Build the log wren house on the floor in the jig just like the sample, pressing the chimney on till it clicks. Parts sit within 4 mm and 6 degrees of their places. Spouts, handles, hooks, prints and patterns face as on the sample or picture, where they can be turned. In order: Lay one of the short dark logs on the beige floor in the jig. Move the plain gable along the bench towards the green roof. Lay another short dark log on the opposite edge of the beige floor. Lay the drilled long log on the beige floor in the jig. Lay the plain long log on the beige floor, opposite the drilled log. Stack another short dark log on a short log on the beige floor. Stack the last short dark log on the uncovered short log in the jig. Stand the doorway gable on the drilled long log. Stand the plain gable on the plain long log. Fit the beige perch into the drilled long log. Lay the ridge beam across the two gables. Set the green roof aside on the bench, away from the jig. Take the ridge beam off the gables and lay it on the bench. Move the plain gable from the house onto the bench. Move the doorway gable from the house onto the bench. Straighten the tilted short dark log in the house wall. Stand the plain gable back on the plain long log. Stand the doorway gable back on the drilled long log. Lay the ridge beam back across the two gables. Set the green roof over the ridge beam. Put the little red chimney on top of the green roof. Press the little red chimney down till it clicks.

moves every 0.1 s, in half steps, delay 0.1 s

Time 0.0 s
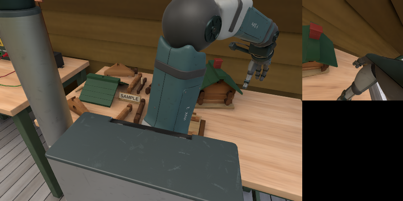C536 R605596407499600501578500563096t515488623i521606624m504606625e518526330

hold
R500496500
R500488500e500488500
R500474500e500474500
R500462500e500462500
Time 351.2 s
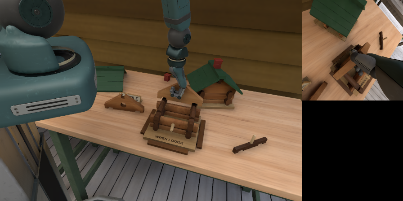C536 R519610407442580515578560481000t557591571i522558585m505558590e499469381

R500522500
R500518502
R500510504
R500506504
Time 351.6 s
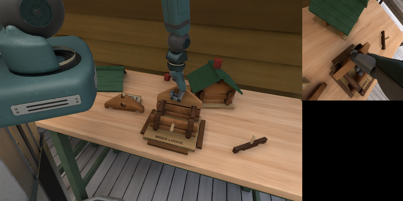C536 R519614407442580514578560481000t557591571i522558585m505558590e501472382

R502504506
hold
R502502504
R500504500
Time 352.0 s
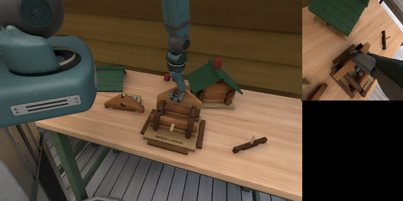C536 R519614408442580515578560481000t557591571i522558585m505558590e501473383

R498506496500504500500
R498504492500508500500
R498504494
R498504496500502500500
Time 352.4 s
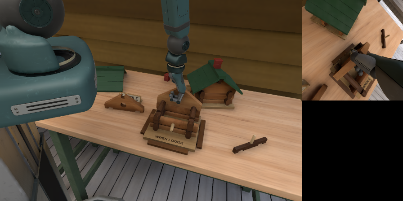C536 R519615407442580517577560478000t557590571i522557585m505558590e502473383

R498504498
hold
hold
Rt520486511
Rt530475512
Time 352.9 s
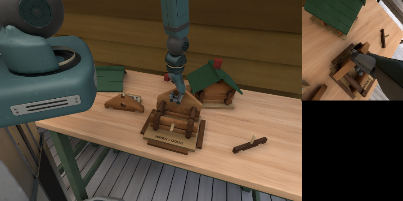C536 R519615407443580517577560478000t558590571i522557585m505558590e502473382

Rt530474510
hold
R500500500t499501500
Rt492508499
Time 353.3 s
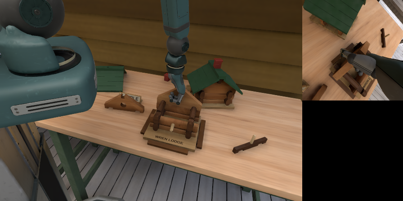C536 R519616407443580517577560478000t589566583i522557585m505558590e502473383

Rt491509499
hold
hold
R500492498
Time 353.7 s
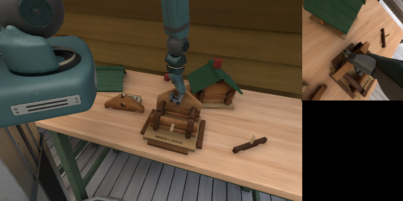C536 R519616407442580517577560478000t580574582i522557585m505558590e502473383

R498482496
R498464496
R498450496
R498442498
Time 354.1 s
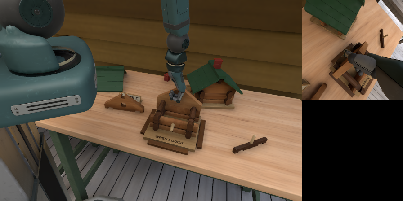C536 R518612407442580517577560478000t579575582i522557585m505558590e500470381

R492442502t498500501
R476458507t497500501
R454478510500498500500t497500501
R429504515500496500500t497500501
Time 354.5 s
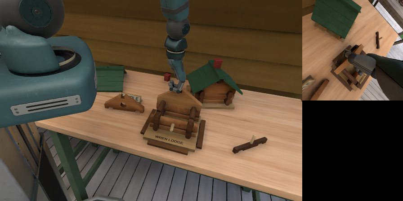C536 R516601407443580517577560478000t578575582i522557585m505558590e494462377

R411522520500494502500
R403534522500494502500
R401538522500494500500
R401538520500496500500
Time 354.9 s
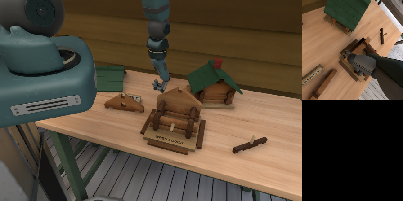C536 R499604411442580515578560481000t575575583i522557585m505558590e487461384

R401538520500496500500
R401538522500496500500
R401536522500494500500
R405534520500494500500
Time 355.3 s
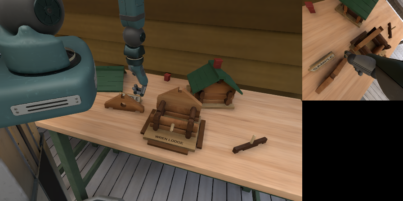C536 R478612415441580513578560483000t575575583i522557585m505558590e478466396

R415532516500496500500
R435524513
R458516508500498500500
R480508503
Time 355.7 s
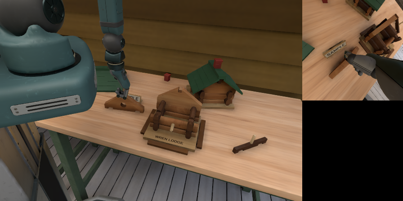C536 R460619419441580511579560486000t575575583i522557585m505558590e465472407

hold
hold
hold
hold
R500508500
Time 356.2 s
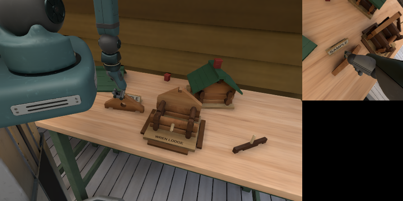C536 R458620419441580510579560486000t575575583i522557585m505558590e464473407

R500520502
R502536502
R502548502
R502552502
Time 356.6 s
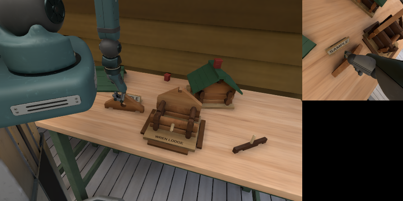C536 R459627420441580510579560486000t575575583i522557585m505558590e465479411

R500546502
R500530502
R500516502
R502506502
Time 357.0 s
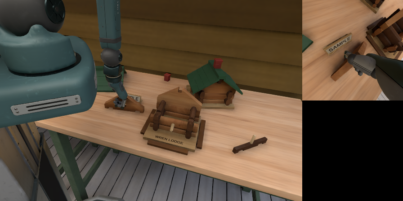C536 R459633420441580510579560486000t575575583i522557585m505558590e466486414

hold
R500500500
hold
Rt491505499
Rt479511494
Rt480510494
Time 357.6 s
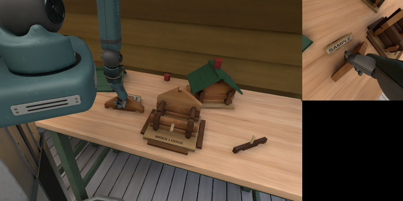C536 R459634420441580510579560486000t569578583i522557585m505558590e466487415

hold
Rt488505494
Rt489506492
Rt489507493
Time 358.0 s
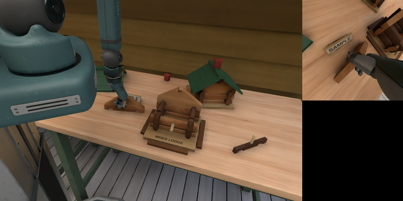C536 R459634420441580510579560486000t558584578i522557585m505558590e466487415

Rt488507493
Rt487506493
Rt489504495
hold
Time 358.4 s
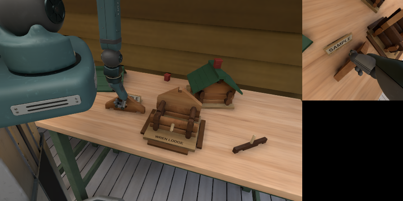C536 R459634420441580510579560486000t557589572i522558585m505558590e466487415

hold
R502488498
R506474494
R517452489
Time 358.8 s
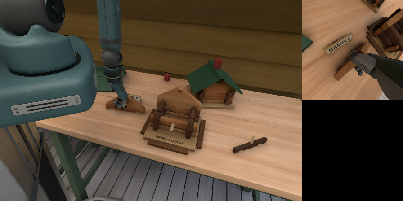C536 R459633420441580510579560486000t557589572i522558585m505558590e466486414

R527430483500502500500
R535414478
R541408472500504500500
R548414466500504500500
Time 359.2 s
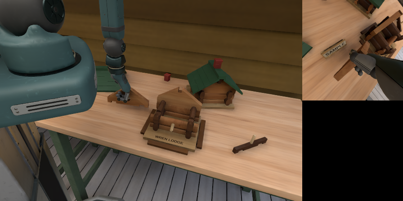C536 R465618416441580511579560485000t558589572i522558585m505558590e470468402

R556428460500504500500
R568454453500504500500
R578478447500506500500
R585496444498506500500
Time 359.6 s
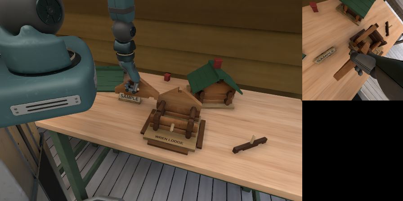C536 R475605409442580514578560483000t558589571i522557585m505558590e475459390

R589506440498506500500
R591512438500506500500
R591514440500506500500
R585516444500506500500
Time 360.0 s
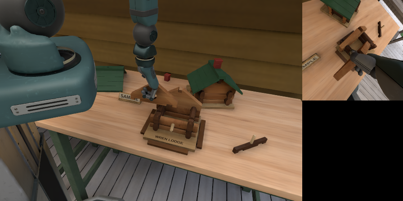C536 R496606395442580516577560479000t557589571i522557585m505558590e492460377

R576516449500506500500
R558514461
R539512474500502498500
R519506489
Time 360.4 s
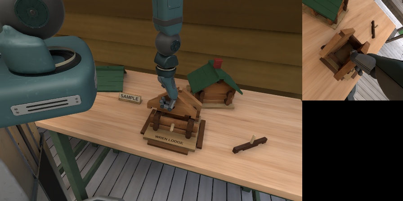C536 R509608386442580518576561476000t557589571i522557585m505558590e500463371

hold
hold
R500500500
hold
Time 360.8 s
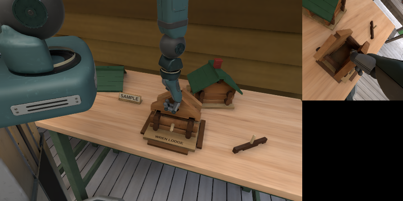C536 R511609385443580518576560476000t558589571i522557585m505558590e501464369

hold
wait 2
R500508500
R500516500500498500500
R500522500
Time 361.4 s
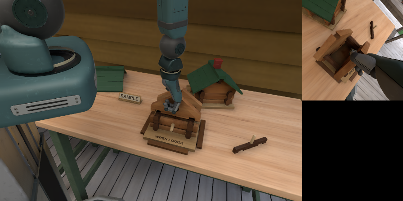C536 R511610385443580518576560476000t557589571i522557585m505558590e502464370

R500522500
R500514502
R502506504
R502502506
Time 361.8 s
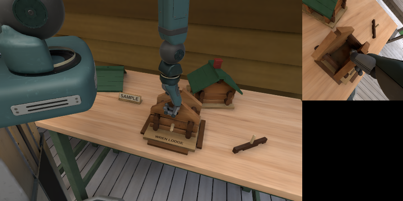C536 R511614385442580518576560477000t557589571i522557585m505558590e504468371

R502502506
R502504504
R500506500t498499501
R496504496500502498500t497497502
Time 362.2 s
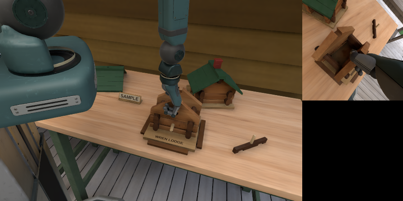C536 R511615386442580518576560476000t557590571i522557585m505558590e505469372

R494504494500504498500t495497502
R494504494t491498500
Rt489501498
Rt486503497
